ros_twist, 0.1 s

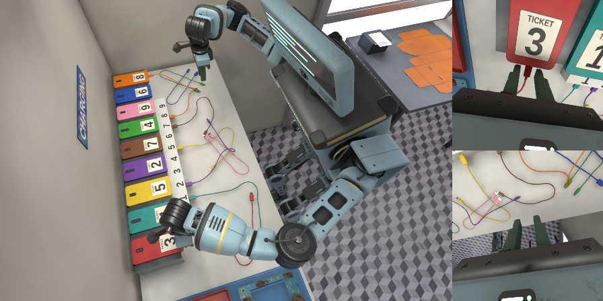R 417 -333 1096, 1 1 -100, -1 -100 -1, 23. L 629 243 961, 1 2 -100, -3 -100 -2, 27. Base. Camera 566 494 1857, -15 -51 -85, -96 29 0

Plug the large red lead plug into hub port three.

right_twist: {linear: {x: 0.000, y: 0.000, z: 0.000}, angular: {x: 0.00, y: 0.00, z: 0.00}}
right_gripper: {position: 0.023}
left_twist: {linear: {x: -0.004, y: 0.003, z: 0.012}, angular: {x: 0.00, y: 0.00, z: 0.00}}
left_gripper: {position: 0.028}
cmd_vel: {linear: {x: 0.000, y: 0.000}, angular: {z: 0.00}}
